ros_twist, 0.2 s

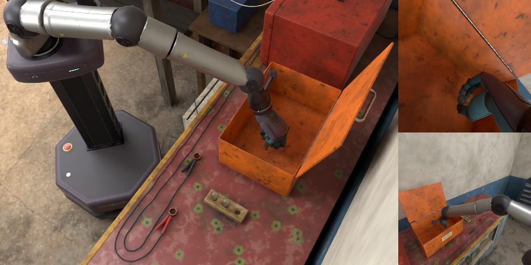R 440 638 67, 2 -17 -98, 72 68 -11, 18, tips 15 29 124, 24 62 126, 6 62 125, -10 43 56, -21 42 51. Camera 1017 353 1137, -52 6 -85, 20 98 -5

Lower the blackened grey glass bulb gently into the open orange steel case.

twist: {linear: {x: -0.012, y: 0.011, z: -0.046}, angular: {x: 0.00, y: 0.00, z: 0.00}}
gripper: {position: 0.003}
thumb: {thumb_x: 0.000, thumb_y: 0.000, thumb_z: 0.000}
index: {index_x: 0.000, index_y: 0.000, index_z: 0.000}
middle: {middle_x: 0.000, middle_y: 0.000, middle_z: 0.000}
ring: {ring_x: 0.000, ring_y: 0.000, ring_z: 0.000}
little: {little_x: 0.000, little_y: 0.000, little_z: 0.000}
